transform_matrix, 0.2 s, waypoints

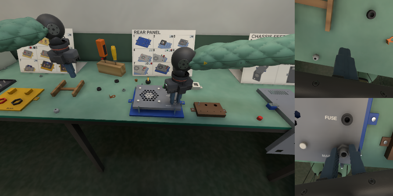R 586 -103 65, 0 0 -100, 32 -95 0, 21. L 659 402 149, 0 0 -100, 0 -100 0, 0. Base. Head 3 41. Camera 145 7 469, 75 4 -66, 5 -100 0
right matrix: 0.949 0.316 -0.003 0.586 0.316 -0.949 0.001 -0.103 -0.002 -0.001 -1.000 0.065; gripper: 0.021
left matrix: 1.000 0.004 0.000 0.659 0.004 -1.000 -0.002 0.402 0.000 0.002 -1.000 0.149; gripper: 0.000
base: 0.000 0.000 0.000
head: 0.052 0.716

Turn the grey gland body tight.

right matrix: 0.989 -0.149 -0.003 0.586 -0.149 -0.989 0.001 -0.102 -0.003 0.000 -1.000 0.065; gripper: 0.000
head: 0.054 0.716
